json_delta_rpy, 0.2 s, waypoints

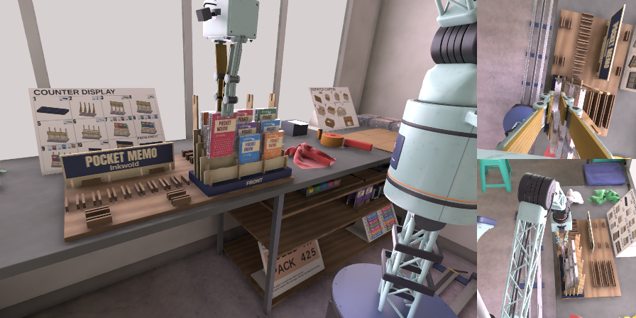R 592 439 260, 5 -2 -100, 88 -47 5, 15. Base. Camera 258 1009 354, 42 -84 -34, -89 -46 4

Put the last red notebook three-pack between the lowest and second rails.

{"arm": {"position": {"x": 3.2, "y": -11.6, "z": -10.0}, "rotation": {"roll": -0.6, "pitch": 0.0, "yaw": -1.4}, "grip": 0.07}}
